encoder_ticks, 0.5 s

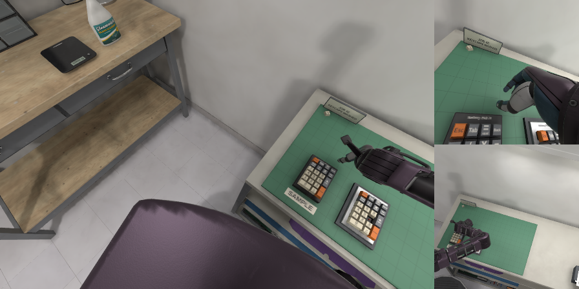R joints 78 61 -111 115 27 -64 122, 485 -248 60, 14 20 -97, 79 -61 -1, 12, tips 13 22 105, 13 57 105, 5 36 62, -8 34 55, -18 33 50. Torso joints 736. Base. Camera 108 24 587, 42 20 -89, 42 -91 0
2937,2742,783,3362,2350,1317,3433,12,13,22,105,13,57,105,5,36,62,-8,34,55,-18,33,50,736,0,0,2048

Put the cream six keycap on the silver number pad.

2891,2498,868,3019,2391,1335,3574,12,12,22,105,13,57,105,5,36,62,-8,33,55,-17,33,50,736,0,0,2048
